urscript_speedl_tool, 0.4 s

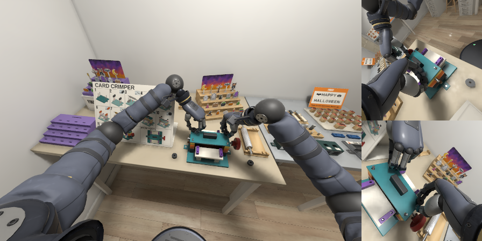R 210 407 372, 0 100 0, -28 0 96, 21, tips 14 28 125, 24 63 125, 6 64 125, -10 41 66, -21 39 60. L 61 408 394, 0 100 0, -89 0 45, 17, tips 15 -31 124, 24 -63 125, 6 -62 124, -10 -40 60, -21 -40 54. Base. Camera 522, 0 67 74, 100 0 0

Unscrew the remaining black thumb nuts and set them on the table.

speedl(in_tool([0.000, -0.001, 0.000, 0.01, 0.00, -2.14]), a=5) # right
rq_move(243) # right
set_thumb([0.002, 0.005, 0.000]) # right
set_index([0.000, 0.000, 0.000]) # right
set_middle([0.000, 0.000, 0.000]) # right
set_ring([0.000, 0.000, 0.000]) # right
set_little([0.000, 0.000, 0.000]) # right
speedl(in_tool([0.000, -0.001, -0.001, -0.02, 0.00, -2.13]), a=5) # left
rq_move(250) # left
set_thumb([-0.001, 0.014, 0.007]) # left
set_index([0.001, -0.005, 0.001]) # left
set_middle([0.001, -0.010, 0.004]) # left
set_ring([0.000, -0.003, -0.006]) # left
set_little([-0.002, -0.003, -0.007]) # left
set_base([0.000, 0.000, 0.000])
